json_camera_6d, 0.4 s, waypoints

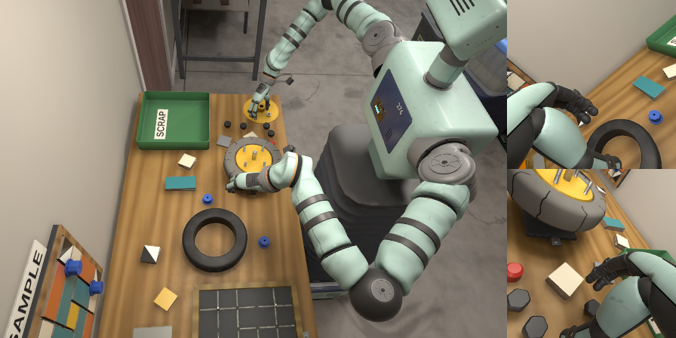R 28 -224 1309, 5 66 75, -72 54 -43, 58, tips 13 4 105, 20 75 105, 6 74 105. L -21 53 889, -9 37 93, 100 5 7, 52, tips 13 -7 105, 20 -72 105, 5 -71 105. Base. Camera 1898, 9 -56 -83
{"right": {"position": [0.028, -0.224, 1.309], "rotation": [0.692, 0.518, -0.503, -0.720, 0.541, -0.434], "gripper": 0.058, "thumb": [0.013, 0.004, 0.105], "index": [0.020, 0.075, 0.105], "middle": [0.006, 0.074, 0.105]}, "left": {"position": [-0.021, 0.053, 0.889], "rotation": [0.017, -0.929, 0.369, 0.996, 0.047, 0.073], "gripper": 0.052, "thumb": [0.013, -0.007, 0.105], "index": [0.020, -0.072, 0.105], "middle": [0.005, -0.071, 0.105]}, "base": [0.000, 0.000, 0.000]}

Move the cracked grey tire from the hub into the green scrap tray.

{"right": {"position": [0.025, -0.182, 1.267], "rotation": [0.336, 0.606, -0.721, -0.942, 0.229, -0.246], "gripper": 0.058, "thumb": [0.013, 0.004, 0.105], "index": [0.020, 0.074, 0.105], "middle": [0.006, 0.074, 0.105]}, "left": {"position": [-0.015, 0.049, 0.984], "rotation": [0.047, -0.956, 0.289, 0.996, 0.069, 0.065], "gripper": 0.052, "thumb": [0.013, -0.007, 0.105], "index": [0.020, -0.072, 0.105], "middle": [0.005, -0.072, 0.105]}, "base": [0.000, 0.000, 0.000]}
